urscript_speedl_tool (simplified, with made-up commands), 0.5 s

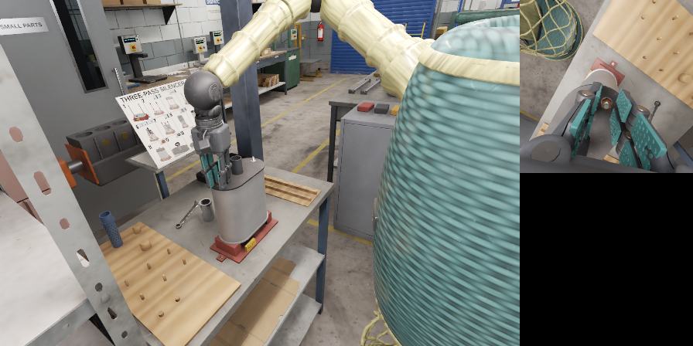R -137 367 634, 0 100 -1, -95 1 32, 24. Base. Camera 627, -4 49 87, 100 7 0

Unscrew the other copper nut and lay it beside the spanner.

speedl(in_tool([0.001, 0.001, 0.000, -0.01, 0.00, 2.00]), a=5)
rq_move(200)
set_base([0.000, 0.000, 0.000])
